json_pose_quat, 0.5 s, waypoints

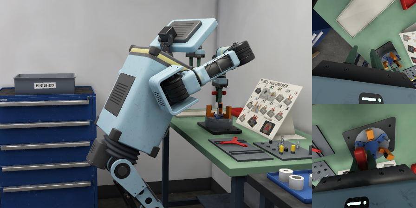R 429 16 168, 0 0 -100, 18 98 0, 17. L 455 359 306, 0 0 -100, 49 -87 0, 38. Base. Camera -628 -1768 487, 36 92 -17, 93 -36 1
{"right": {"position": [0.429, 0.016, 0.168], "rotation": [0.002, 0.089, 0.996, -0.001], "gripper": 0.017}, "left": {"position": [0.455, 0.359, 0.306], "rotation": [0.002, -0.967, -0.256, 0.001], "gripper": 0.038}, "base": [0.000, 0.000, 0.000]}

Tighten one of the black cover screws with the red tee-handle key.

{"right": {"position": [0.429, 0.016, 0.167], "rotation": [0.002, 0.541, 0.841, 0.004], "gripper": 0.000}, "left": {"rotation": [-0.001, -0.968, -0.252, 0.002]}}
